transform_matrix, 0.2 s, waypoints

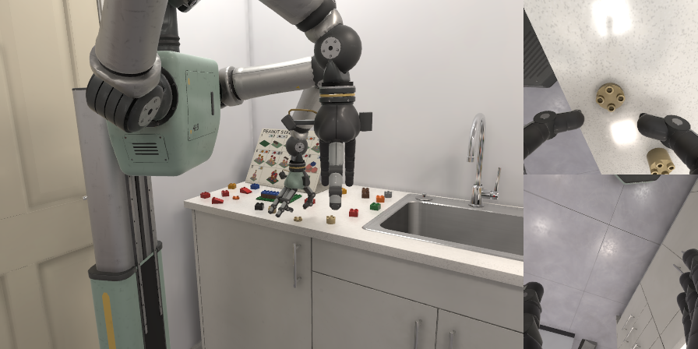R 462 -233 293, 0 0 -100, 0 100 0, 126, tips 0 -75 145, 23 74 147, 0 74 147, -23 74 147. L 316 415 38, 1 0 -100, 72 69 1, 44, tips 0 32 129, 23 -103 129, 0 -30 130, -23 -103 129. Base. Camera 476 -904 468, -21 95 -22, 98 21 -3
right matrix: -1.000 0.001 -0.002 0.462 0.001 1.000 0.000 -0.233 0.002 0.000 -1.000 0.293; gripper: 0.126; thumb: 0.000 -0.075 0.145; index: 0.023 0.074 0.147; middle: 0.000 0.074 0.147; ring: -0.023 0.074 0.147
left matrix: -0.694 0.720 0.007 0.316 0.720 0.694 0.001 0.415 -0.004 0.005 -1.000 0.038; gripper: 0.044; thumb: 0.000 0.032 0.129; index: 0.023 -0.103 0.129; middle: 0.000 -0.030 0.130; ring: -0.023 -0.103 0.129
base: 0.000 0.000 0.000

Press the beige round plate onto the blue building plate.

right matrix: -1.000 0.001 -0.003 0.463 0.001 1.000 0.000 -0.232 0.003 0.000 -1.000 0.293
left matrix: -0.694 0.719 0.007 0.315 0.719 0.695 -0.001 0.416 -0.006 0.004 -1.000 0.038
